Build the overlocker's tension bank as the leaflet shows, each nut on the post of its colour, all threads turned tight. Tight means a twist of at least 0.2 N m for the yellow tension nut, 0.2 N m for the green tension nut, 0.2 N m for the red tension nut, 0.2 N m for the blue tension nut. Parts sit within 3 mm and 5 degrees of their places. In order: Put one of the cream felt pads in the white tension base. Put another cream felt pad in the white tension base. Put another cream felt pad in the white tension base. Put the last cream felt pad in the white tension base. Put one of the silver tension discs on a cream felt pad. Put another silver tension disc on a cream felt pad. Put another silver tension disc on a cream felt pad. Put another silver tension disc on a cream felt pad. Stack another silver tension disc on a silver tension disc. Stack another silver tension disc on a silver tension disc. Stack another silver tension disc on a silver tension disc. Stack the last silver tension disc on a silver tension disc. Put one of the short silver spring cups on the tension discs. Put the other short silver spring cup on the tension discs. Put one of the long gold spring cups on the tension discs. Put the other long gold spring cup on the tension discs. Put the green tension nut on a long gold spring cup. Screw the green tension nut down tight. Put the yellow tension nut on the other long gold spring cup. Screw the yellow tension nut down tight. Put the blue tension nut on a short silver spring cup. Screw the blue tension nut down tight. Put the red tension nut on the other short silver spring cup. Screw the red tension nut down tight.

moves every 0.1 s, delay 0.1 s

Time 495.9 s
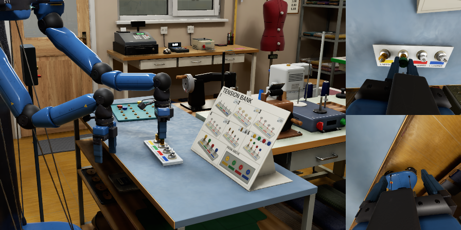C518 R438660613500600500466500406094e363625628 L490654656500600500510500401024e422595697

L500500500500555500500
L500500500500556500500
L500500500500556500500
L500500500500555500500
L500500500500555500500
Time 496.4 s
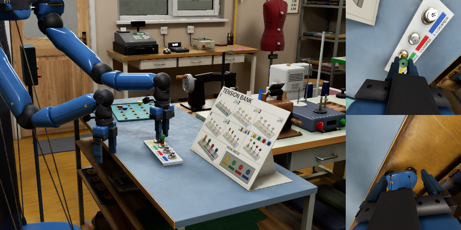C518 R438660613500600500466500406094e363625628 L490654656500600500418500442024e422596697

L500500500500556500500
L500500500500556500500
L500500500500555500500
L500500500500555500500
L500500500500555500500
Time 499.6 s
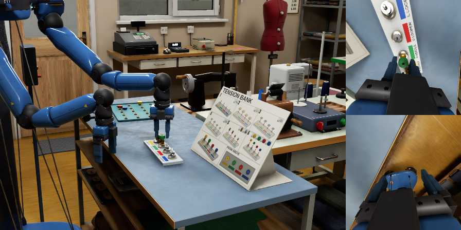C518 R438660613500600500466500406094e363625628 L490654656500600500400500500034e422596698

L499499500500444500500
L499500500500444500500
L500500500500445501500
L500500500500445501500
L500499500500444500500
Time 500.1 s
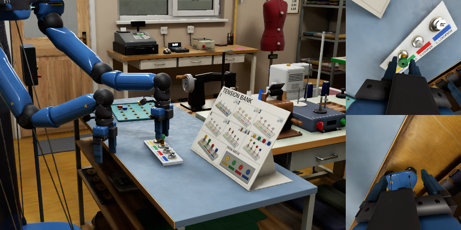C518 R438660613500600500466500406094e363625628 L490654655500600500451500413034e422595697

L500499500500445500500
L500499500500445500500
L500500500500444500500
L499500500500444500500
L500499500500445500500
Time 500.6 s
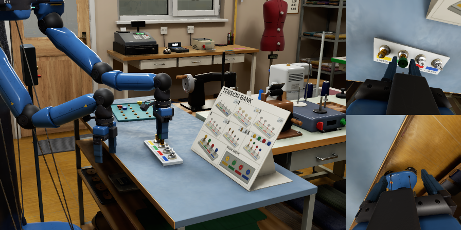C518 R438660613500600500466500406094e363625628 L490654655500600500552500415034e422595697

L500499500500445500500
L500499501500445500500
L499500501500445500500
L500500500500444500500
L500500500500447500485
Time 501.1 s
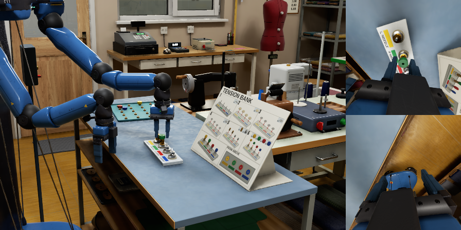C518 R438660613500600500466500406094e363625628 L490654656500600500600500503034e422595697

L500499500500466500500
L500500500500487500500
hold
L500500500500503500500
L500500500500522500500
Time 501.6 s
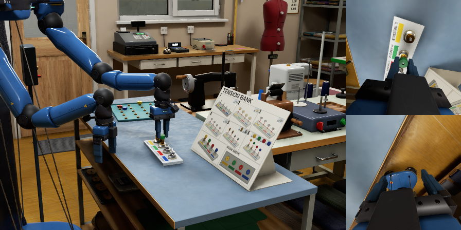C518 R438660613500600500466500406094e363625628 L490654656499600500590501543025e422595697

L500500500500543499500
L500500500500553499500
L500500500500555500500
L500500500500556500500
L500500500500556500500
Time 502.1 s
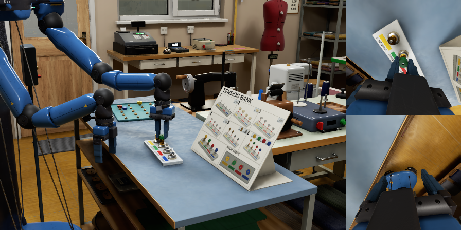C518 R438660613500600500466500406094e363625628 L490654656500600500592500461024e422595697

L500500500500555500500
L500500500500555500500
L500500500500556500500
L500500500500556500500
L500500500500556500500
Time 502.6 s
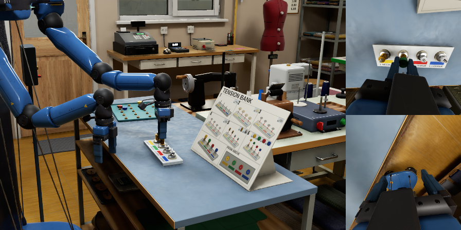C518 R438660613500600500466500406094e363625628 L490654656500600500510500401024e422595697

L500500500500555500500
L500500500500555500500
L500500500500556500500
L500500500500556500500
L500500500500556500500
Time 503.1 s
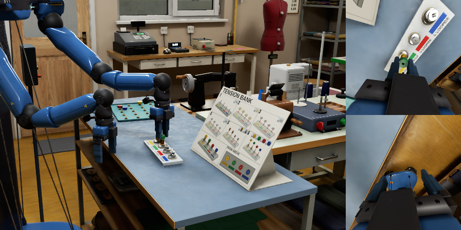C518 R438660613500600500466500406094e363625628 L490654655500600500418500442024e422595697

L500500500500555500500
L500500500500555500500
L500500500500555500500
L500500500500556500500
L500500500500556500500
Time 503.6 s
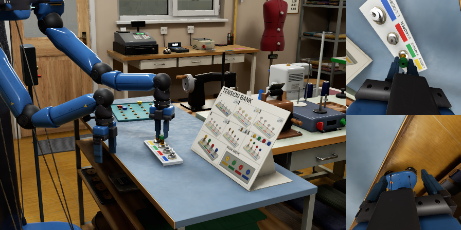C518 R438660613500600500466500406094e363625628 L490654655500600500409500542024e422596697

L500500500500556500500
L500500500500555500500
L500500500500555500500
L500500500500556500500
L500500500500553500500
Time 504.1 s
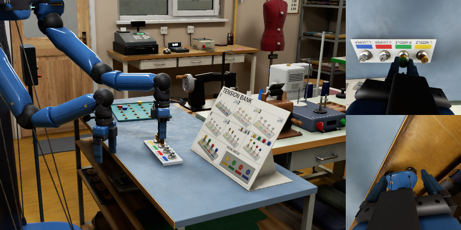C518 R438660613500600500466500406094e363625628 L490654656500600500493500600024e422595697

L500500500500534500500
L500500500500513500500
hold
hold
L500500500500500500510
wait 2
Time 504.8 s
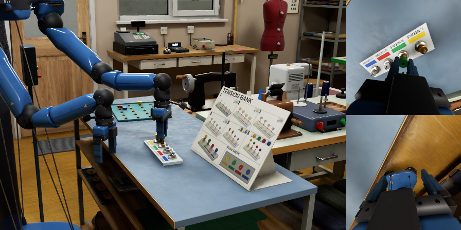C518 R438660613500600500466500406094e363625628 L490654656500600500534500594024e422595697

hold
hold
L500499500
L500499500500497500500
L500499500500478500500
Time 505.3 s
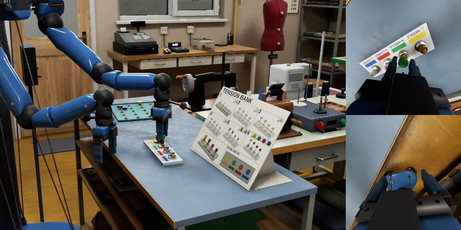C518 R438660613500600500466500406094e363625628 L490654655500600500533500594034e422595697

L500500500500456500500
L499500500500446500500
L499499500500444500500
L500499500500444500500
L500500500500444500500
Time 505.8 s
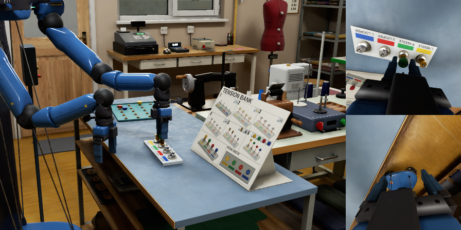C518 R438660613500600500466500406094e363625628 L490654655500600500450500586034e422595697

L500500501500444500500
L500500501500444500500
L500500500500443500500
L499500500500443500500
L499499500500444500500
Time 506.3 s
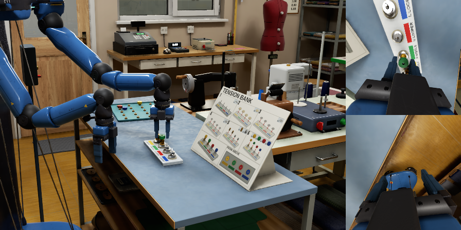C518 R438660613500600500466500406094e363625628 L490654656500600500400500497034e422596698

L499499500500444500500
L500500500500444500500
L500500500500444500500
L500500500500444500500
L500499500500443500500
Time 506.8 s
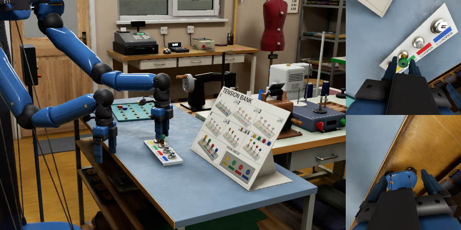C518 R438660613500600500466500406094e363625628 L490654655500600500455501411034e422596697

L500499500500443500500
L500499500500444500500
L500500500499444500500
L499500500499444500500
L499500501500444500500
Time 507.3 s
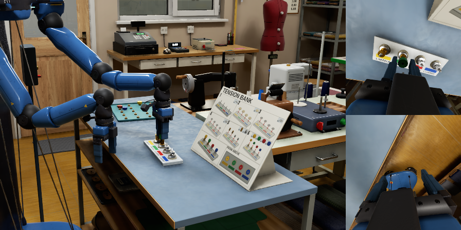C518 R438660613500600500466500406094e363625628 L490654655500600500557500418034e422595697

L500499500500446500478
L500499500500465500500
L500500500500487500500
hold
hold
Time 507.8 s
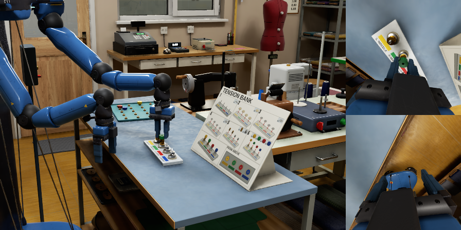C518 R438660613500600500466500406094e363625628 L490654656500600500595500468025e422595697

L500499500
L500499500500503500500
L500499500500520500500
L500499500500540500500
L500499500500550500500
